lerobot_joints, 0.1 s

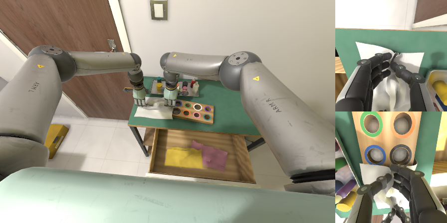R joints 90 -8 -120 52 -66 17 -22, 605 30 863, -1 -1 -100, -100 7 1, 1, tips 0 -7 143, 23 6 146, 0 12 147, -23 6 145. L joints 89 24 -118 69 -63 10 -46, 615 212 835, -2 -1 -100, 100 -6 -1, 0, tips 0 7 143, 23 -8 146, 0 -11 146, -23 -7 145. Torso joints 777. Base. Head 5 56. Camera 128 8 1491, 55 5 -83, 9 -100 0
{"right_j1.pos": 89.5, "right_j2.pos": -8.2, "right_j3.pos": -119.6, "right_j4.pos": 51.7, "right_j5.pos": -66.1, "right_j6.pos": 17.3, "right_j7.pos": -22.3, "right_grip.pos": 1, "right_thumb_x.pos": 0.0, "right_thumb_y.pos": -7.3, "right_thumb_z.pos": 143.2, "right_index_x.pos": 23.0, "right_index_y.pos": 6.2, "right_index_z.pos": 145.5, "right_middle_x.pos": 0.0, "right_middle_y.pos": 11.6, "right_middle_z.pos": 146.8, "right_ring_x.pos": -23.0, "right_ring_y.pos": 6.0, "right_ring_z.pos": 144.8, "left_j1.pos": 88.9, "left_j2.pos": 24.1, "left_j3.pos": -118.4, "left_j4.pos": 68.8, "left_j5.pos": -62.6, "left_j6.pos": 9.9, "left_j7.pos": -46.0, "left_grip.pos": 0, "left_thumb_x.pos": 0.0, "left_thumb_y.pos": 7.1, "left_thumb_z.pos": 142.8, "left_index_x.pos": 23.0, "left_index_y.pos": -7.7, "left_index_z.pos": 145.6, "left_middle_x.pos": 0.0, "left_middle_y.pos": -11.0, "left_middle_z.pos": 146.4, "left_ring_x.pos": -23.0, "left_ring_y.pos": -6.8, "left_ring_z.pos": 145.5, "t1.pos": 776.6, "forward.pos": 0.0, "left.pos": 0.0, "turn_left.pos": 0.0, "pan.pos": 5.1, "tilt.pos": 56.0}

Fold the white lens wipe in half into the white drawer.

{"right_j1.pos": 89.8, "right_j2.pos": -8.2, "right_j3.pos": -119.5, "right_j4.pos": 51.8, "right_j5.pos": -66.3, "right_j6.pos": 17.4, "right_j7.pos": -22.3, "right_grip.pos": 0, "right_thumb_x.pos": 0.0, "right_thumb_y.pos": -3.3, "right_thumb_z.pos": 141.2, "right_index_x.pos": 23.0, "right_index_y.pos": 6.8, "right_index_z.pos": 145.5, "right_middle_x.pos": 0.0, "right_middle_y.pos": 6.9, "right_middle_z.pos": 145.5, "right_ring_x.pos": -23.0, "right_ring_y.pos": 5.7, "right_ring_z.pos": 144.6, "left_j1.pos": 89.8, "left_j2.pos": 24.5, "left_j3.pos": -118.0, "left_j4.pos": 69.8, "left_j5.pos": -63.4, "left_j6.pos": 10.0, "left_j7.pos": -45.4, "left_grip.pos": 0, "left_thumb_x.pos": 0.0, "left_thumb_y.pos": 4.2, "left_thumb_z.pos": 141.7, "left_index_x.pos": 23.0, "left_index_y.pos": -7.5, "left_index_z.pos": 144.6, "left_middle_x.pos": 0.0, "left_middle_y.pos": -7.0, "left_middle_z.pos": 145.1, "left_ring_x.pos": -23.0, "left_ring_y.pos": -7.2, "left_ring_z.pos": 145.4, "t1.pos": 776.7, "forward.pos": 0.0, "left.pos": 0.0, "turn_left.pos": 0.0, "pan.pos": 5.0, "tilt.pos": 56.0}
